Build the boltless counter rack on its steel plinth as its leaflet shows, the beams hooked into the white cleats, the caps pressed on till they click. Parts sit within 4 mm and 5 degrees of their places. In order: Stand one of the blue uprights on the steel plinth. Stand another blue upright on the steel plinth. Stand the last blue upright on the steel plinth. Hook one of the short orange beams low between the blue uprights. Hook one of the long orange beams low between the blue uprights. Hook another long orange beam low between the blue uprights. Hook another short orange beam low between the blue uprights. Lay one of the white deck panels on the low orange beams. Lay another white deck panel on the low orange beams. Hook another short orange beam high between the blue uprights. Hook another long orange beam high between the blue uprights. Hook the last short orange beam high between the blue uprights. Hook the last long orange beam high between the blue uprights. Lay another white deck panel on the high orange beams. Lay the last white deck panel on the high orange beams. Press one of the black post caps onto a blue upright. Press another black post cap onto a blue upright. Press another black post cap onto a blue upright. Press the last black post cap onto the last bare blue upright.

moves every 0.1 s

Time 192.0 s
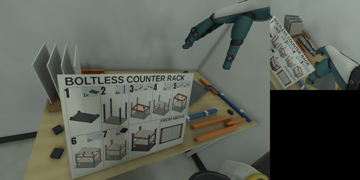C541 R555520322500600500435500576096t515488623i521606624m504606625r487607622l472604602e617531279 E458528

R499497498
hold
Ri501500500r500489501l500498501
Ri502500500m501500500r500458494l502476507
Ri502500500m502500500r502437467l506446496
Rm502500500r503449447l507439468
Rr502476457l505461455
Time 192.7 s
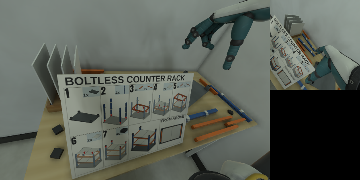C541 R555520322500600500435500576096t515488623i523605624m506606625r489543591l477550598e617531279 E458528

Rl501488464
Rr500500496l500500486
Rt500501500i501499500m500499500r500501495l500501494
R499496501503500499500t500512501i500485501m500488500
R498494505507500499500i500485501
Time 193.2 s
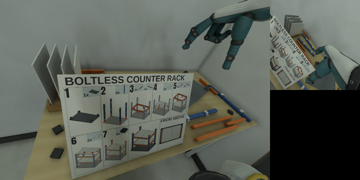C541 R555519323500600501435500576096t515491624i524601625m506603625r490540567l478539561e617531279 E458528

R497490510512500498500t500514501i500487500m500488500
R496487513516500497500t500512500i500489500m500488500
R496485514519500496500t500513500i500488500m500488500
R496484513520499496500t500513500i500488500m500488500
R496483513520499496500t500512500i500488500m500488500
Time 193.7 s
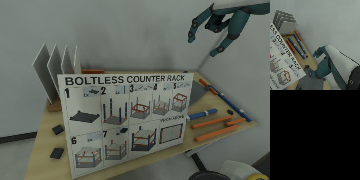C541 R554515330505596526434484573054t515512624i523579625m506583625r490540567l478539560e617531279 E458528

R496482511519499495500t500510500i500489500m500488500
R496484507515499496500t500509500i500495500m500489500
R497486503512499497500t500502500i500496500m500495500
R498490501507499498500t500503500m500496500
Rt500502499m500498499l501500499
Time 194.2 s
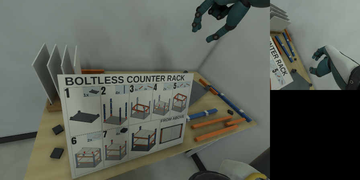C541 R553509335510587548432471567031t515522625i523568625m506569625r490540567l478539560e617532280 E458528

R499496499501500500500t501512498i500494499m500493498r500500498l501501498
Rt500505499i500497499m500498499r500500499l500500499
Rt501510498i499495499m500495499r500500498l500500498
Rt499496501i500503500m500503501r500500501l500500501
Ri500504501
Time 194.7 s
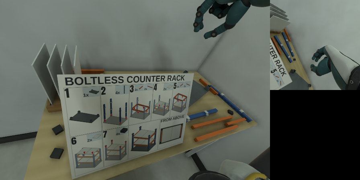C541 R553508335510587549432471567016t516532623i523564624m506564624r490540565l478539558e616532280 E458528

Ri501504501
hold
R500494498e499501506
R501486496t500499500e499495507
R502476495501500501500e500486509
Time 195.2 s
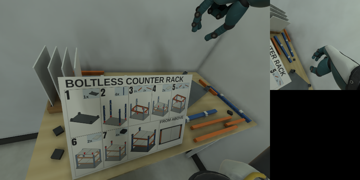C541 R552509336510587549431471567026t515526624i524568625m506567625r490540566l478539560e616534281 E458528

R501468495e505471496
R499466497e507462486
R499469498e506464490
R498474499e502475504
R497477501e500481509
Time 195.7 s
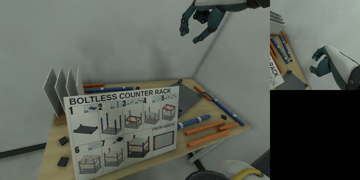C538 R546511343509587549431470566027t515526624i524568625m506567625r490540566l478539560e612533285 E458528

R497478501e500481508
R496482501500500499500e496490520
R496490500e488507535
Re489512529
R497499501
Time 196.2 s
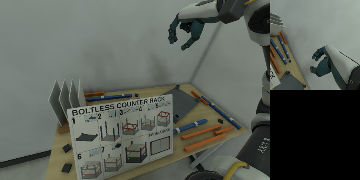C536 R540516348509587549430470565027t515526624i524568625m506567625r490540566l478539560e606540298 E458528

hold
hold
hold
R503492506503503499500
R507487516507506498500
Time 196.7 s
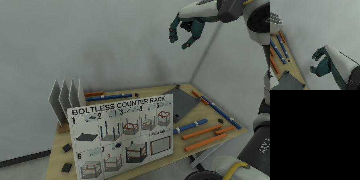C536 R542515350511586551432470566027t515526624i524568625m506567625r490540566l478539560e607539297 E458528

R512481524512509496500
R515477528514510495500
R517474529516510493500
R517473527516510491500
R516473524517510490500
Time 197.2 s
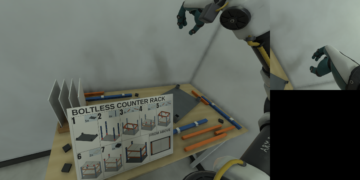C536 R550505364529570566439461569027t515526624i524568625m506567625r490540566l478539560e606535296 E458528

R515473522517510489500
R513474519516510488500
R512474517516509487500
R510473514515508486500
R508474512515507486500
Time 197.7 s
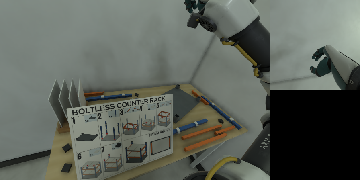C536 R557492373551543574440456567027t515526624i524568625m506567625r490540566l478539560e605531296 E458528

R506474510514508485500
R504475508514507485500
R502475506514507484500
R500476504513506484500
R497476503513506483500
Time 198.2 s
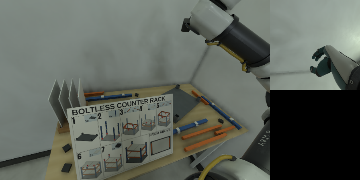C536 R560480377567511573436458564027t515526624i524568625m506567625r490540566l478539560e603527296 E458528

R495477502512506483500
R492478501512506483500
R490479501511505482500
R488480500511505482500
R487482499511505482500
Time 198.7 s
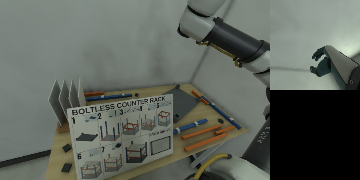C536 R556469378572478566431465563027t515526624i524568625m506567625r490540566l478539560e600522297 E458528

R484484498511504482500
R482485497510504481500
R480486497510504481500
R479488496510504481500
R477490497510504481500
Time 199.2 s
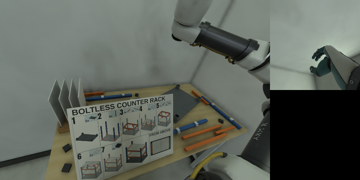C536 R546462377564446555426477564027t515526624i524568625m506567625r490540566l478539560e598520299 E458528

R476492497509504481500
R474494497509504481500
R473495496509504481500
R472498496509503481500
R471500496509503481500
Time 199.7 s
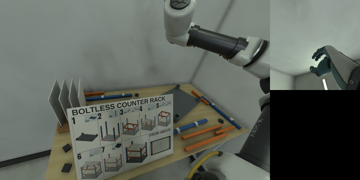C536 R533460376546421541425491566027t515526624i524568625m506567625r490540566l478539560e594516300 E458528

R470502496509503480500
R470504496508503480500
R469506496508503480500
R469508496508503481500
R469511496508503481500
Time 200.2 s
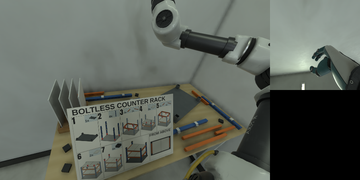C536 R517463374520406527429505570027t515526624i524568625m506567625r490540566l478539560e591514302 E458528

R468513496508503480500
R469515497508503480500
R469517497508502480500
R470520497508502480500
R472520497508502481500
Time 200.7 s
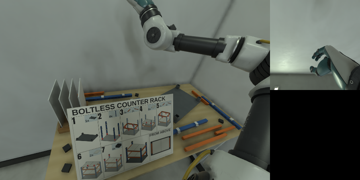C536 R501472373488402514436518574027t515526624i524568625m506567625r490540566l478539560e587513305 E458528

R482513498506502488500
R492504498
R498499498500500499500
hold
hold
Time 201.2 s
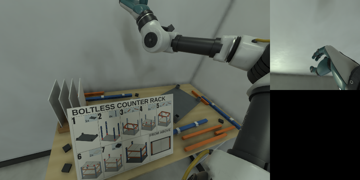C536 R497475373481403511438521576027t515526624i524568625m506567625r490540566l478539560e585512306 E458528

hold
hold
R500497497
R500496496
R500496496
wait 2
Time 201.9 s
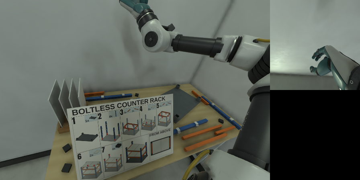C536 R498474373481403511438521576027t515526624i524568625m506567625r490540566l478539560e586512305 E458528

R489510499504501492500
R479522500507501485500
R472531500508502480500
R473530499508502480500
R474531498508502480500
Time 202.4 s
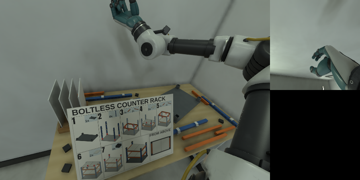C536 R487486373457410502446527580027t515526624i524568625m506567625r490540566l478539560e583511307 E458528

R477532498509501481500
R478535499509501480500
R479536500509501480500
R481537499508501480500
R482538499508500480500
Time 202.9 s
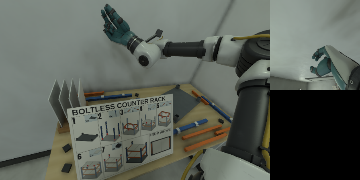C536 R475505373430429491457532585027t515526624i524568625m506567625r490540566l478539560e578510310 E458528

R484539500508500480500
R486540500509500480500
R488541500509500480500
R490541501509500481500
R491542501509499481500
